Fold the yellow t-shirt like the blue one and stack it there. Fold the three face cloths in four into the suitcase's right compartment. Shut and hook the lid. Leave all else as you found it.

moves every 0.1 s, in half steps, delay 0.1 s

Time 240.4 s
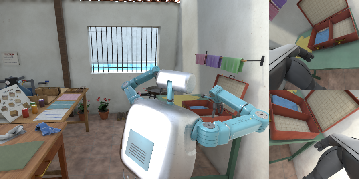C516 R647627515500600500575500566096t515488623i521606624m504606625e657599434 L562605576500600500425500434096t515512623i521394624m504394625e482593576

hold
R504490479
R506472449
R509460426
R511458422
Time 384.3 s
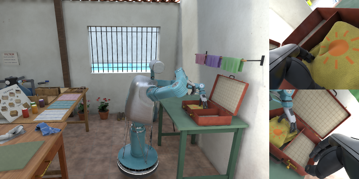C516 R618609582501600500600499504020t515530624i521565625m504564625e573578512 L673662632500600500493500600092t515506624i521398626m504398626e607610672

Le498502500
Le498500502
Le498500502
Le498502500
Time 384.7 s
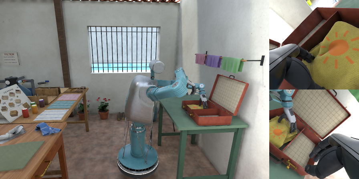C516 R618609582501600500600499503020t515530624i521565625m504564625e573578512 L673662632500600500493500600091t515505624i521398626m504398626e607610672

Le498502500
Le498500500
Le498500502
Le498502500
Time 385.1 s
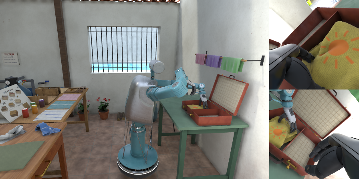C516 R618609582501600500600499503020t515530624i521565625m504564625e573578512 L673662632500600500493500600091t515505624i521398626m504398626e607610672

Le498502500
Lm500501499e498500500
Le498500500
Le498502500
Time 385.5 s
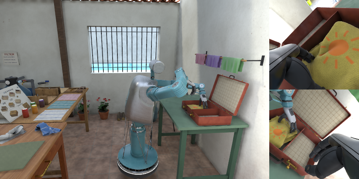C516 R618609582501600500600499503020t515530624i521565625m504564625e573578512 L673662632500600500493500600091t515505624i521398626m504398625e607610672

Li501500500e498502500
Lt501499501e498500502
Lm501501501
hold
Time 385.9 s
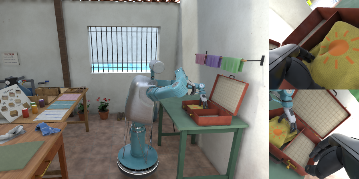C516 R618609582501600500600499503020t515530624i521565625m504564625e573578512 L673662632500600500493500600091t515505624i521398625m504398625e607610672

Li500501500
Le498502500
L502502502i499500500e499502508
Le502504516
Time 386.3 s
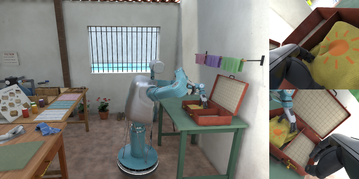C516 R618609582501600500600499503020t515530624i521565625m504564625e573578512 L673662632500600501493499600091t516504625i522398625m505399625e607610672

L502502502500498500500m499500500e502504516
L502500502
Lt500499500i500501500
hold
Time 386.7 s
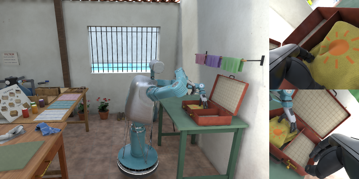C516 R618609582501600500600499503020t515530624i521565625m504564625e573578512 L673662633500600500492500600091t516504625i521398625m504398625e607610674

L502500500
L500478500500502498500e506498517
L500450500i500501501e505486528
L497432504t499502500e507480543
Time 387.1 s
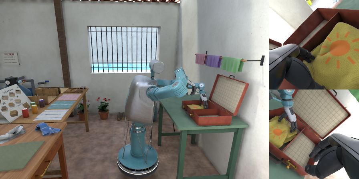C516 R618609582501600500600499503020t515530624i521565625m504564625e573578512 L674659633500600500493500600090t516504625i521398625m504398625e608610676

L491428509t499504500e507476554
L487430512
L485430512t500502500
L482444518498492500500i500499500
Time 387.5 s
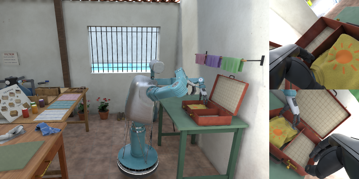C516 R618609582501600500600499504020t515530624i521565625m504564625e573578512 L672644634501600501493500600094t515508624i521399626m504398625e609606686

L475466529498480502500
L468480536498472502500
L463480541500468500500e481500605
L457476544500466500500e474490600
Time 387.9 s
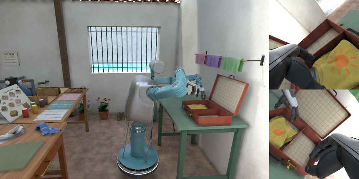C516 R618609582501600500600499504020t515530624i521565625m504564625e573578511 L666637641500600500478500597094t515508624i521399626m504398625e609605703

L455474546498464502500e467486593
L455474546498462502500
L455474546500462500500
L456474548500464500500
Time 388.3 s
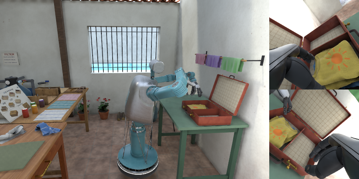C516 R618609582501600500600499504020t515530624i521565625m504564625e573578511 L657631651501600500452500588094t515508624i521399626m504398625e603602723

L456474548498464502500
L456474548498462502500
L457474548500462502500e458470550
L457474548500462502500e457466544
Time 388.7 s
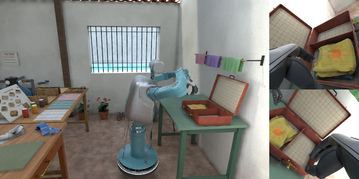C516 R618609582501600500600499504020t515530624i521565625m504564625e573578511 L648626661501600499430501571094t515508624i521399626m504398625e595599736

L457472548500462502500
L456472548500462502500
L456474548500462500500
L457474546500464500500
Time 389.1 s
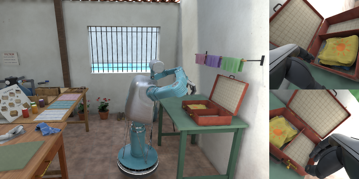C516 R618609582501600500600499504020t515530624i521565625m504564625e573578511 L639620672500600499413501549094t515508624i521399626m504398625e586593745

L457474546500464502500
L457474548500462502500
L456474548500462502500
L456474548502462502500
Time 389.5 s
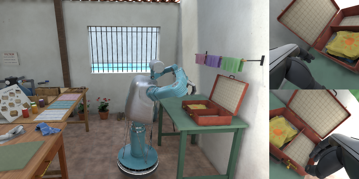C516 R618609582501600500600499504020t515530624i521565625m504564625e573578511 L630615682501600499403501523094t515508624i521399626m504398625e578590751

L457474548502462502500
L461476543500466500500
L475484527500478500500
hold
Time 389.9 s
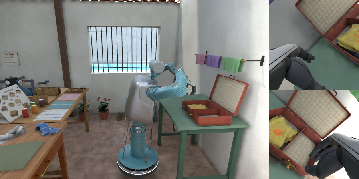C516 R618609582501600500600499504020t515530624i521565625m504564625e573578511 L622610691501600499400501498094t515508624i521399626m504398625e571588755

hold
L500500500
hold
B499498494
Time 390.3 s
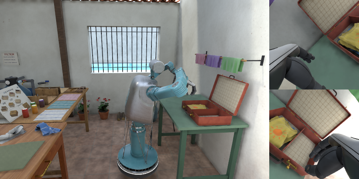C516 R618609582501600500600499503020t515530624i521565625m504564625e573578511 L621609692500600500400500496094t515508624i521399626m504398625e571587755

B497492483
B495486471
R500500496500500500500 B492480460
R500500498 B490475450
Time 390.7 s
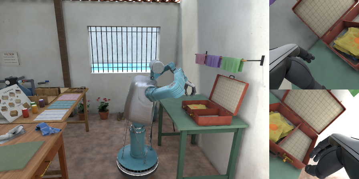C516 R613609571501600500600499497020t515530624i521565625m504564625e567578505 L624609680500600500400500503094t515508624i521399626m504398625e575587748

B489471442
B487468435
B486466429
B485464425
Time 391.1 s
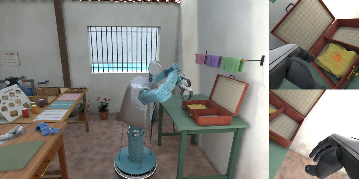C516 R595609538500600500598499479020t515530624i521565625m504564625e539578484 L625609645500600500402500521094t515508624i521399626m504398625e590587722

B484463423
B484463424
B485465426
B486467431
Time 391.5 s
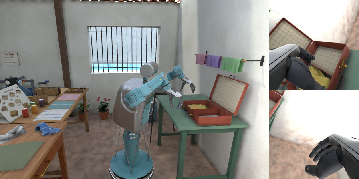C516 R563609504501600500590499457020t515530624i521565625m504564625e497578464 L618609600500600500410500543094t515508624i521399626m504398625e602587684

B488469436
R500500502 B489472444
B491477453
B493482463
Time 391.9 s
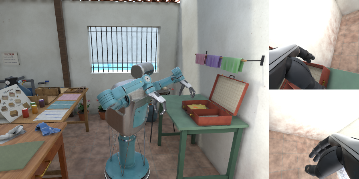C516 R533609482501600500580499440020t515530624i521565625m504564625e459578456 L605609566500600500420500559094t515508624i521399626m504398625e605587650

B495487473
B498493485
B500498494
B502500495
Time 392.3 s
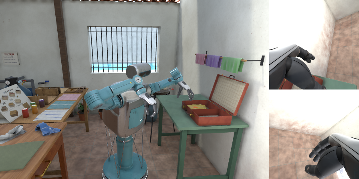C516 R521609476501600500576499435020t515530624i521565625m504564625e441578454 L598609554500600500424500565094t515508624i521399626m504398625e604587635

B505499488
B509496479
B512495471
B514494465
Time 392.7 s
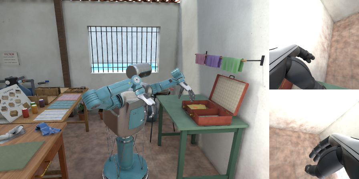C516 R518609471500600499573499432020t515530624i521565625m504564625e438578454 L598609546500600499427500568094t515508624i521399626m504398625e607587629

B516493458
B518492452
B521491446
B523490441
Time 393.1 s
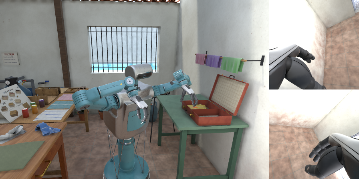C516 R505609459500600500563499422020t515530624i521565625m504564625e425578452 L595609522500600500437500578094t515508624i521399626m504398625e614587605

B525489436
B527488431
B528487427
B529486424
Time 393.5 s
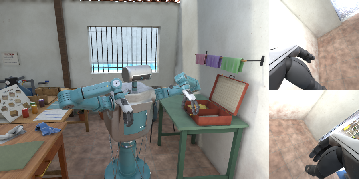C516 R483609443500600499546499411020t515530624i521565625m504564625e404578453 L584609487500600500454500589094t515508624i521399626m504398625e619587566

B530486422
B531486420
B531486418
B532485417
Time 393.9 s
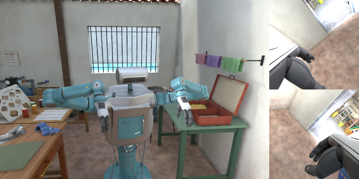C516 R453609431500600499523499403020t515530624i521565625m504564625e379578460 L562609450500600500477500597094t515508624i521399626m504398625e615587518

B532485418
B531485419
B530486420
B530487421
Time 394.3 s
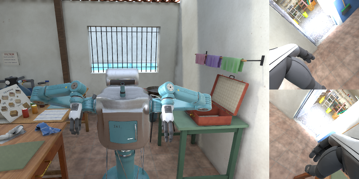C516 R420609427500600499498499400020t515530624i521565625m504564625e355578473 L530609417500600500502500600094t515508624i521399626m504398625e598587470

B529487424
B528487428
B527488432
B525489436
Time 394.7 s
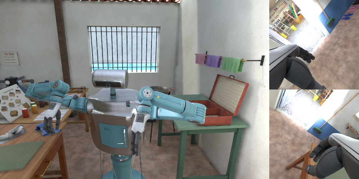C516 R390609430500600499475499403020t515530624i521565625m504564625e337578490 L495609395500600500525500597094t515508624i521399626m504398625e573587430

B523490441
B521491446
B518492452
B516493458
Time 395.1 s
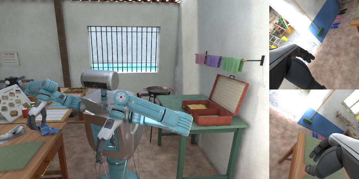C516 R368609437500600499458499409020t515530624i521565625m504564625e326578506 L465609384500600500541500591094t515508624i521399626m504398625e546587404

B513495465
B511496472
B508497480
B505498487
